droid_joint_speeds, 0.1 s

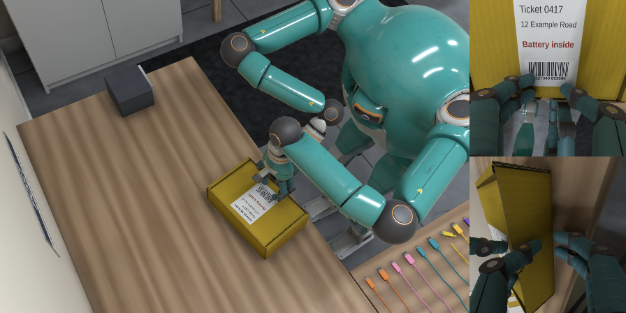R joints 110 32 -92 130 30 -99 -66, 448 35 35, 75 14 -65, -64 -13 -76, 15, tips 0 -16 146, 12 15 147, -12 16 147. L joints 106 49 -64 105 -93 97 -2, 491 70 83, 6 1 -100, 17 -98 0, 32, tips 0 25 145, 12 -24 146, -12 -24 146. Torso joints 383. Base. Camera 910 548 1199, -29 -46 -84, -86 51 2

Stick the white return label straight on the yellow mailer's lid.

[0.11, 0.10, 0.28, 0.26, 0.48, -0.16, -0.05, 0.54, 0.000, -0.120, -0.019, 0.000, 0.084, 0.000, 0.000, 0.084, 0.000, 0.14, 0.01, 0.09, -0.06, 0.15, 0.14, -0.02, 0.59, 0.000, 0.080, 0.000, 0.000, -0.080, 0.000, 0.000, -0.070, 0.000, 0.001, 0.000, 0.000, 0.00]
